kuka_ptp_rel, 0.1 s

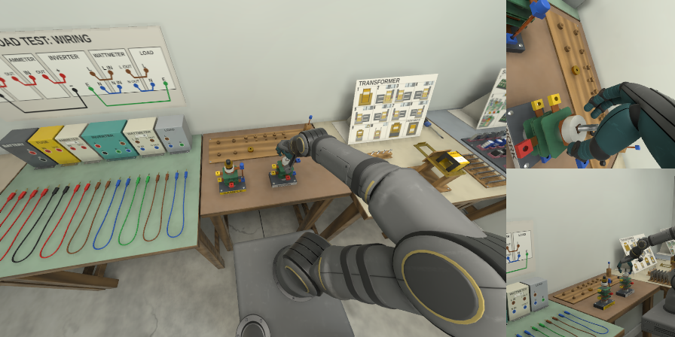R joints -31 -26 -37 135 -19 27 -21, 405 -51 139, 10 -26 -96, 93 37 0, 46, tips 12 10 105, 21 69 105, 5 69 105. Torso joints 476. Base. Head -10 52. Camera 13 146 613, 61 -11 -79, -17 -99 0

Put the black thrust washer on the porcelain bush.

PTP_REL {A1 -4.80, A2 1.04, A3 -6.48, A4 -3.06, A5 3.00, A6 1.06, A7 -5.33}
GRIP(39.6)
SET_thumb({thumb_x 0.0, thumb_y 2.0, thumb_z 0.0})
SET_index({index_x 0.0, index_y 1.0, index_z 0.0})
SET_middle({middle_x 0.0, middle_y 1.0, middle_z 0.0})
